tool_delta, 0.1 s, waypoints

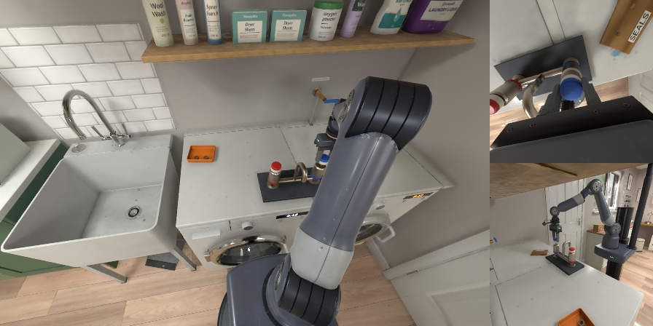R 324 552 517, 0 100 0, 99 0 12, 40. Camera 722, 0 75 67, 100 0 0

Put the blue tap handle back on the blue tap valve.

R500500506500500502489
